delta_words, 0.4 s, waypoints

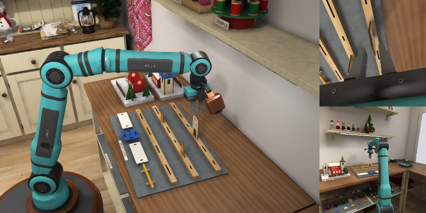R 147 728 1088, 0 100 0, 95 0 33, 23. Base. Camera 893, -1 54 84, 100 2 0

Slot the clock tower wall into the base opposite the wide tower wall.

R left 1 down 59 tipaway 0 B500500500
